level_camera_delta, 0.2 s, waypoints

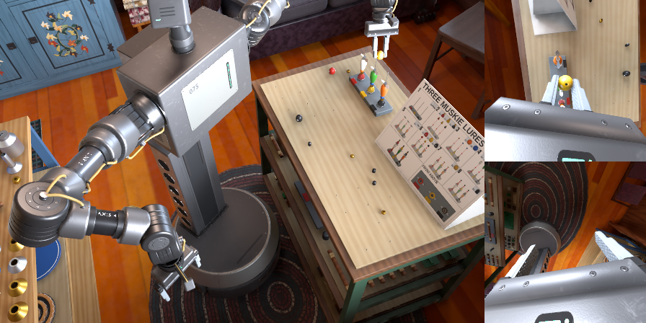R -266 1114 449, 0 100 0, -64 0 -77, 110. L 418 1104 1297, 1 91 -41, -100 1 -2, 25. Base. Camera 1355, -7 80 60, 100 9 0

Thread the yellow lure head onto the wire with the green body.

R500500500 L500515524500505500496 B500500500
